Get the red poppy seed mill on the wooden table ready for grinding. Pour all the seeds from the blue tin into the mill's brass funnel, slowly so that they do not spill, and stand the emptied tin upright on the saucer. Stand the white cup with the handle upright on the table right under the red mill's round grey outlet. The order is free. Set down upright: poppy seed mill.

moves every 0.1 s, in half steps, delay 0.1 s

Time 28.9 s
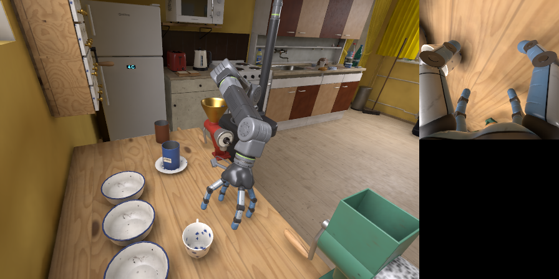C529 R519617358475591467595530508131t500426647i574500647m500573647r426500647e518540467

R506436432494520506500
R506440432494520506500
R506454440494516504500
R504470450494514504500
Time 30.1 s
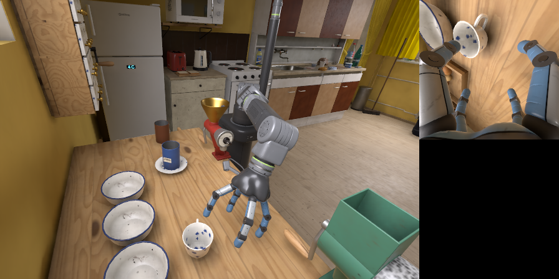C529 R521606338464587467593534489131t500426647i574500647m500573647r426500647e547561449

R470520503500504500500
R452530506500508500500
R448534508500508500500
R444532508500508502500
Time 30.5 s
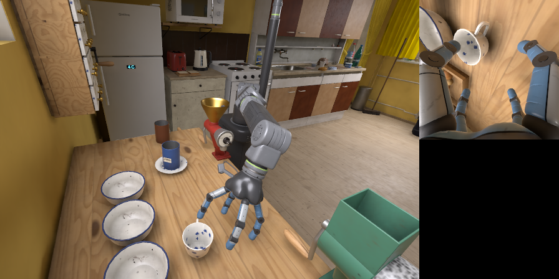C529 R516610338463587468593534487131t500426647i574500647m500573647r426500647e545562449

R450532508500508502500
R464532503
R476532501500504500500
R488530498
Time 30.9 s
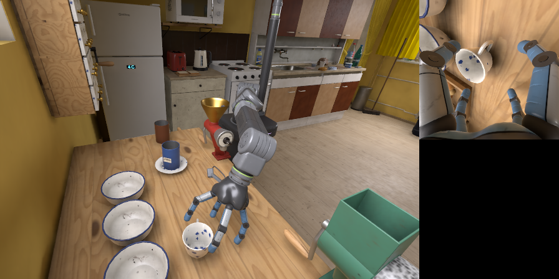C529 R507615339461587470592535483131t500426647i574500647m500573647r426500647e542566449

R494530500
R496518500
R498510500
hold
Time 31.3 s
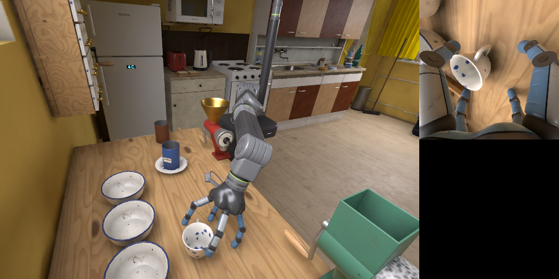C529 R506619339462587470592534482131t500426647i573500647m499573647r426500647e543569449

Rm501501500
hold
Ri501500500
R498508500502496498500
R496510502504492496500t500503500i497500500m501498500r502500500
Rt500509500i492500500m501493500r508500500e480494505
R496508500502494500500t500512500i488500500m501489500r512500500e480492505
